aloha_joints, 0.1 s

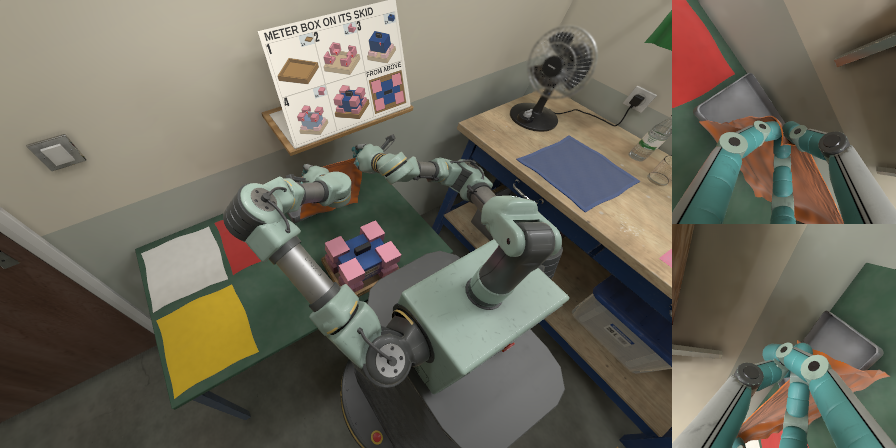R joints 72 26 -63 115 59 -117 -75, 642 -102 258, 89 0 -45, -45 0 -89, 17, tips 0 12 140, 1 -15 142, 22 6 134. L joints 120 20 -126 112 -157 75 91, 638 88 245, 84 0 -54, 54 0 84, 1, tips 0 7 148, 7 -6 148, -7 -6 148. Torso joints 324. Base. Camera -51 368 993, 51 -29 -81, -50 -87 0
[2.103, 0.349, -2.202, 1.960, -2.738, 1.311, 1.590, 0.01, 0.000, 0.007, 0.148, 0.007, -0.006, 0.148, -0.007, -0.006, 0.148, 1.259, 0.452, -1.092, 2.008, 1.023, -2.045, -1.310, 0.12, 0.000, 0.012, 0.140, 0.001, -0.015, 0.142, 0.022, 0.006, 0.134, 0.324, 0.000, 0.000, 0.000]

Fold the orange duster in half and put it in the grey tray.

[2.092, 0.349, -2.203, 1.943, -2.746, 1.302, 1.587, 0.00, 0.000, -0.004, 0.142, -0.005, 0.003, 0.140, 0.006, 0.003, 0.140, 1.260, 0.449, -1.096, 1.983, 1.000, -2.011, -1.333, 0.30, 0.000, 0.023, 0.130, -0.030, -0.017, 0.118, 0.025, -0.014, 0.122, 0.324, 0.000, 0.000, 0.000]
